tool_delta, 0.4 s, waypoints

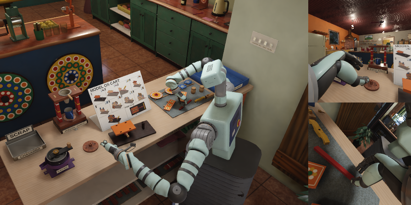R 262 1239 1642, 6 99 8, 79 0 -61, 23, tips 13 21 105, 17 57 105, 3 57 105. L -207 1109 1080, -23 52 82, 90 44 -2, 30, tips 13 -18 104, 18 -60 105, 3 -60 105. Base. Camera 2088, 2 60 80, 100 -4 0

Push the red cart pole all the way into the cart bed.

R530500485500500500499t500500500i500501500m500501500 L500500500t500500500i500500500m500500500 B500500500
